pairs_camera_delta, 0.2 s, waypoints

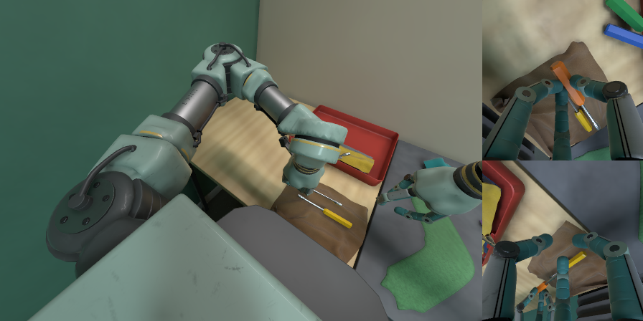R 384 103 407, -4 43 90, -50 77 -39, 31, tips 0 -24 147, 20 11 147, -20 12 147. L 171 69 485, 18 43 88, 56 -78 26, 7, tips 0 19 146, 5 -5 147, -6 -5 147. Base. Camera 480, 0 -64 -77

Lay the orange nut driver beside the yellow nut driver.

R: position x=+0 y=-1 z=+0 rotation rx=-0.3 ry=+0.1 rz=-0.1 grip=+1 thumb thumb_x=+0 thumb_y=+0 thumb_z=+0 index index_x=+1 index_y=+0 index_z=+0 middle middle_x=+0 middle_y=+0 middle_z=+0 | L: position x=+9 y=+29 z=-11 rotation rx=-0.1 ry=-0.8 rz=-0.7 grip=-4 thumb thumb_x=+0 thumb_y=-13 thumb_z=-5 index index_x=-16 index_y=+11 index_z=-12 middle middle_x=+15 middle_y=+11 middle_z=-11 | base forward=+0 left=+0 turn_left=+0.0
